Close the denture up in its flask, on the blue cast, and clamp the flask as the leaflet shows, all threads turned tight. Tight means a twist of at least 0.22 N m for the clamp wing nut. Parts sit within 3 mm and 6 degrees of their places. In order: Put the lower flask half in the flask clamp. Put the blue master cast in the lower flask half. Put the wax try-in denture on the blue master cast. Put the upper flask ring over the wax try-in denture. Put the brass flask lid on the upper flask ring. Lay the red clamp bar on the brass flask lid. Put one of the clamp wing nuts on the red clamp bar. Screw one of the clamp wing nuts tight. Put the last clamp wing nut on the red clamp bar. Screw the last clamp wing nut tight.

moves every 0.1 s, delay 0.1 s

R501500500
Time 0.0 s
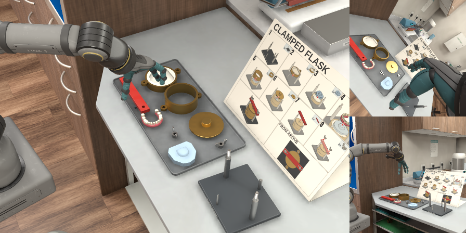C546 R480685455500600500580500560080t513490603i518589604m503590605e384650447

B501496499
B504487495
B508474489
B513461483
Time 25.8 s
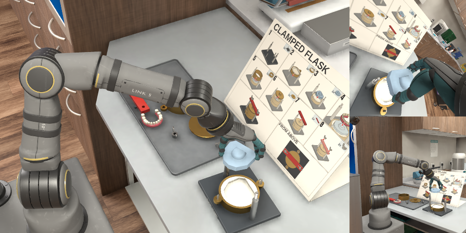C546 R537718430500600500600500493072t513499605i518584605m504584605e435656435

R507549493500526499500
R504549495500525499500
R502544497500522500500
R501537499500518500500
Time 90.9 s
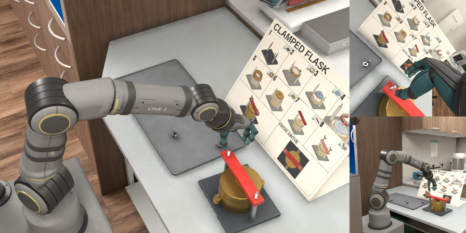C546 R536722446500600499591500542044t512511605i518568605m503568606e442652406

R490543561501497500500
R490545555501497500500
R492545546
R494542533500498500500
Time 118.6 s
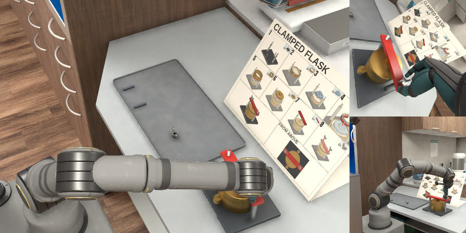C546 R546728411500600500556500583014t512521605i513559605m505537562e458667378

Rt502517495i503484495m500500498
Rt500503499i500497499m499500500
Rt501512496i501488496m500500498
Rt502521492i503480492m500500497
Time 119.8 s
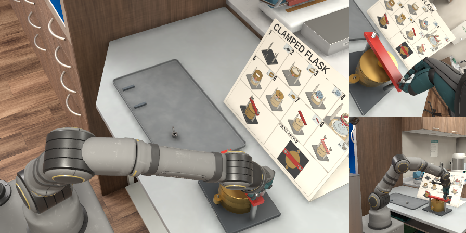C546 R547728410500600500580500560005t514527604i514552604m505537555e453661384

R500500499499526500500i499500500m500500501
R500500498499526500500t500499500i499501500m500500502
R501500498500527500500t501500500m500500503
R500500498500527500500t501500500m500500503
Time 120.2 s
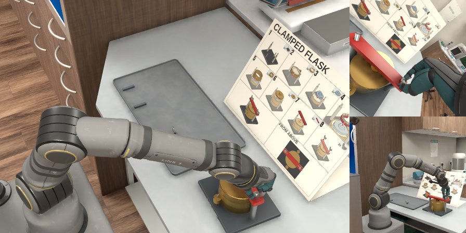C546 R546728410500600500593500536006t512526604i513553605m505537556e450657392

R500500498500527500500t501502500i500499500m500500503
R500500498500527500500t501506499i500495499m500500501
R500500498500527500500t502507498i501493498m500500498
R500500497499527500500t502506499i500494499
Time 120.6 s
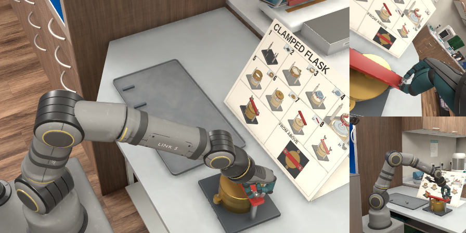C546 R546728411500600500600500508005t511526604i514552604m505537558e448654399

R500500497499527500500t503504499i500496499
R499500497499527500500t503502500i499498500m500501499
R499500497500524500500t503501500
R499500497500519500500t503500500i499500500m500500501
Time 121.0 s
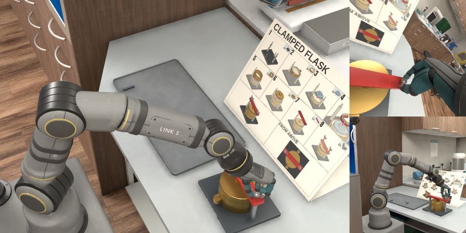C546 R546728411500600500598500480006t509526604i514552605m505537556e447654404

R499500497500515500500i499500500m500499502
R499500496499512500500t504500500i499501500m500499503
R499500496499511500500m500500503
R499500497499510500500i498501500
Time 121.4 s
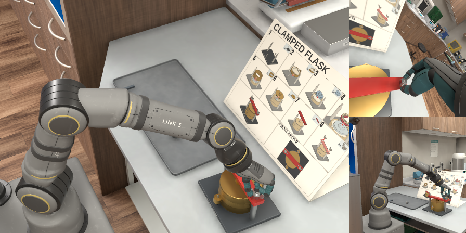C546 R546728411500600501594500465006t508525604i515553605m505536558e448654406

R499500497499510500500t505499501m500500502
R499500497500510500500
R499500496500510501500
R498500496500510501500m500500501
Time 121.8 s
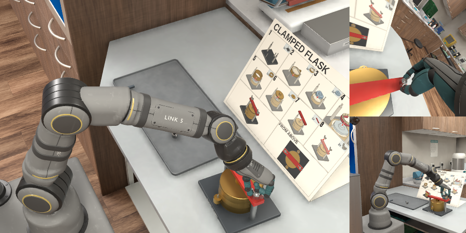C546 R546728411501600500590500456007t507525604i515553605m505536560e449654407

R498500496499510501500
R498500496499510500500
R500499499500499500500
hold
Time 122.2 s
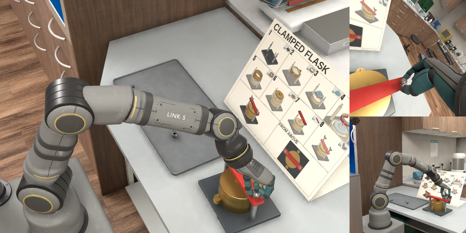C546 R546728411500600500586500448007t507525604i515553605m505536561e450654408

hold
hold
hold
R499499499500493500500
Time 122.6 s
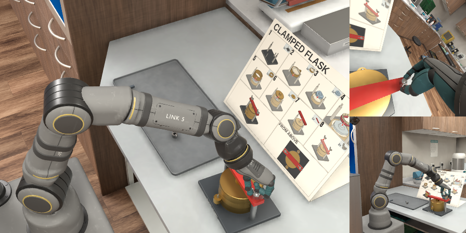C546 R547728411500600501588500452007t507525604i514553605m505536561e449654407

R499499499500485500500t506497500i499504500
R499498499500479500500t505491501i498510501m500500501
R500497499500476500500t505486500i499515500
R500495499500477500500t503487500i499514500m500500501
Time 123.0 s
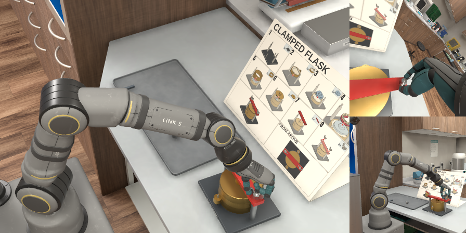C546 R546728411500600501594500466014t511520604i513558605m505536561e448654407

R501493499500479500500i500510500m500500501
R501490500500484500500i500504500
R501487500500489500500t500499500i500501500
R499483503i500499500
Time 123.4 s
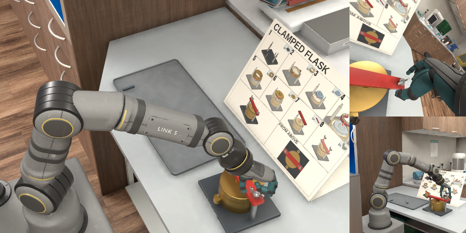C546 R546726411500600501599500487030t513510604i513570605m505536562e446653404

R496481506500499500500
R490482515500505500500
R484485524500511500500
R476491535500516500500
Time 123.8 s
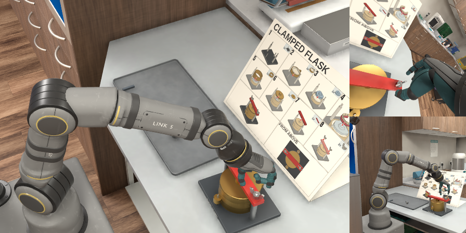C546 R545720413500600501599500488030t513510604i513569605m505536562e444652405

R471496544500520500500
R466502550500523500500
R464506553500524500500
R463510554500525500500
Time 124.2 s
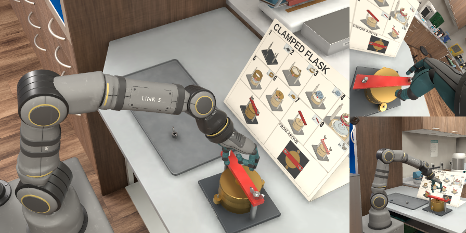C546 R535719427500600501595500467030t513510604i513569605m505536562e438651409

R463512555500525500500
R464512556499526501500
R464512556500526501500
R463512556500526501500
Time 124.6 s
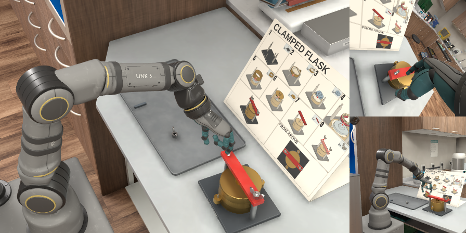C546 R523723444500600501582500443030t513510604i513569605m505536562e438651413

R463513555500525500500
R463515555500525500500e535516524
R463517554500525500500e537520529
R464522552500525501500
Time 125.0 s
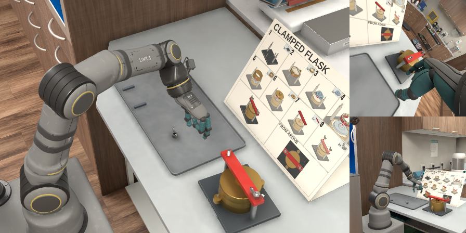C546 R512727462500600500564500423030t513510604i513569605m505536562e448654419

R466528549500525501500
R471534542500523501500
R478538533500521500500
R486538521500517500500
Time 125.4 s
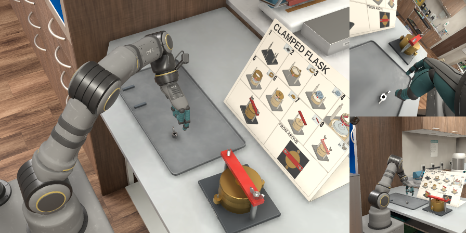C546 R501736477500600500541500409030t513510604i513569605m505536562e458663430

R492534512500513500500
R496523505500508500500
hold
R500504500
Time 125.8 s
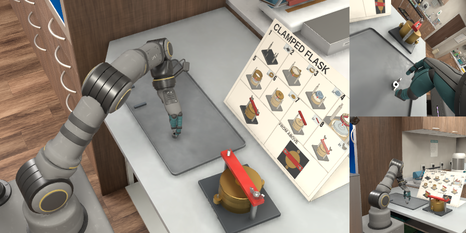C546 R498746481500600500528500404030t513510604i513569605m505536562e463670437

hold
hold
hold
R501504500
R501509500
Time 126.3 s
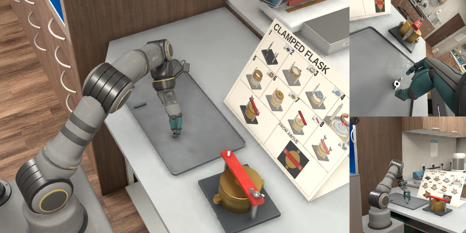C546 R498746481500600500527500404030t513510604i513569605m505536562e463670438

R501514500
R501515500
R501513499
R501511499
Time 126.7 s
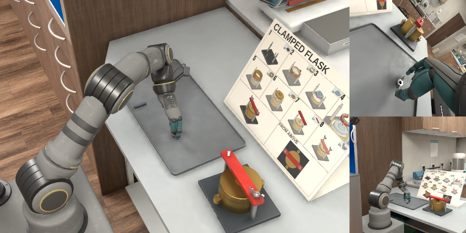C546 R498750482500600500527500404030t513510604i513569605m505536562e464672439

hold
hold
hold
hold
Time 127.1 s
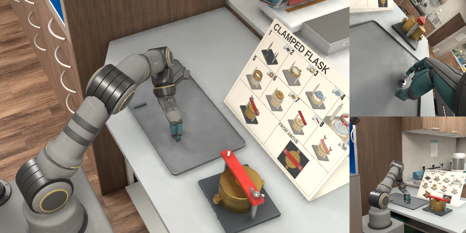C546 R498753482500600500527500404030t513510604i513569605m505536562e465673439

Rt500503500i500497500
Rt500505500i500495500
Rt500505500
Rt500504500i500495500
Rt500504500i500495500
Rt500504500i500495500
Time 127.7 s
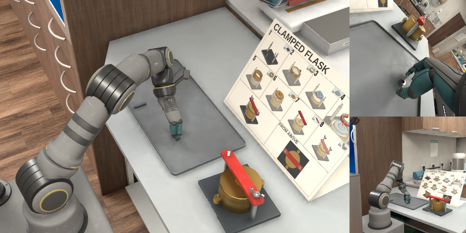C546 R498753482500600500527500404023t513515604i513564605m505536562e465673439

Rt500499500i500499500
Rt500504499i500495499m500500499
Rt501508499i501491498m500500497
Rt501511498i501489498
R501499499500499500500m500500497
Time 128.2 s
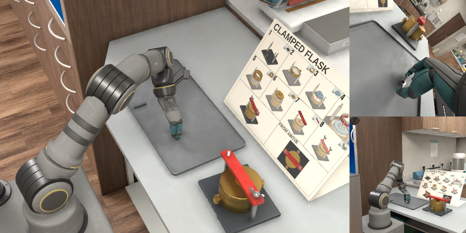C546 R498753482500600500527500404020t513516604i513561605m505536561e465673439

R504492496500497500500t500512498i501490498m500500497
R507485492500494500500e498491488
R512478486500488500500i501489498m500500497
R516474480500481500500t501511498
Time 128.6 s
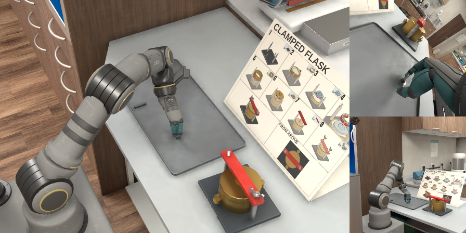C546 R499751481500600500530500405019t513517604i513560605m505536558e464671438

R520473477500477500500
R522473475500475500500m500500498
R522474475500474501500
R522474475500474500500
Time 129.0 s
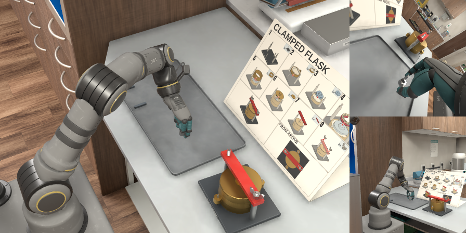C546 R505743475500600500550500413019t513517604i512560605m505536555e461664430

R522475474500474500500m500501498
R523475474500474500500
R523475474500474500500
R523475474500474500500
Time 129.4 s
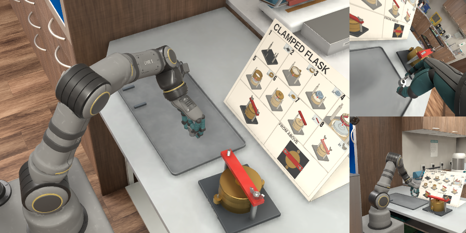C546 R512735467500600500572501431019t513517604i512560605m505537553e453657421

R523476474500475500500
R523476474500475499500
R523477473500475499500
R524477473500474499500
